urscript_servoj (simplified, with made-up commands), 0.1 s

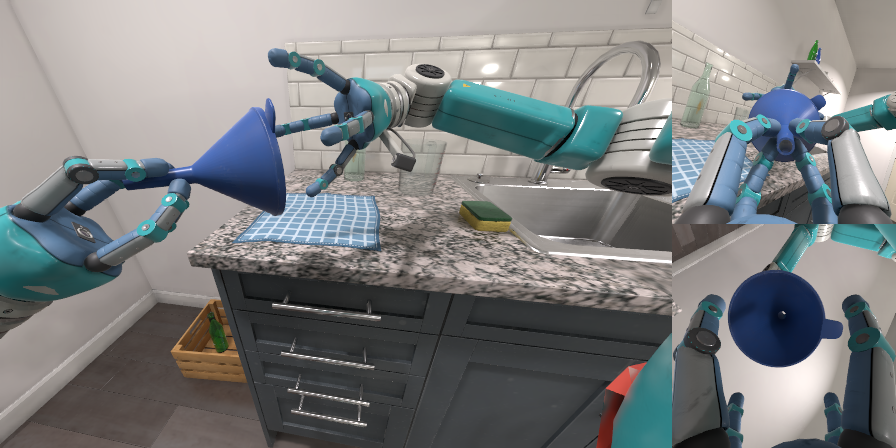R joints 23 59 -18 111 -48 58 118, 403 -188 200, 5 98 -20, 5 20 98, 126, tips 0 -73 123, 72 0 123, 0 72 123, -72 0 123. L joints 22 9 -30 89 -47 50 -122, 409 -50 164, 3 -90 43, -44 38 81, 14, tips 0 15 122, 13 0 122, 0 -12 122, -14 0 123. Torso joints 512. Camera 150 -54 226, 71 -53 -46, -59 -80 0
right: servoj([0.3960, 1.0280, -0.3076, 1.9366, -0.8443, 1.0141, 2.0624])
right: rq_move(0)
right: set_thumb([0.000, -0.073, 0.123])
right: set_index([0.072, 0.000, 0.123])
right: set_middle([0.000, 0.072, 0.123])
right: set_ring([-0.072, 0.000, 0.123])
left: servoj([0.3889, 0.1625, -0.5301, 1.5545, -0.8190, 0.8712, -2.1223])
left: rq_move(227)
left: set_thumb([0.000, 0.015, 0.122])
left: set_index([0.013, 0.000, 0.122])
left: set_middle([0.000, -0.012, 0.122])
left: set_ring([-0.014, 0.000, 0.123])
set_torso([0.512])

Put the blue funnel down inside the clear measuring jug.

right: servoj([0.3896, 1.0166, -0.3095, 1.9346, -0.8428, 1.0105, 2.0547])
left: rq_move(255)
left: set_thumb([0.000, 0.008, 0.119])
left: set_index([0.001, 0.001, 0.116])
left: set_middle([0.000, -0.001, 0.116])
left: set_ring([-0.001, 0.001, 0.116])
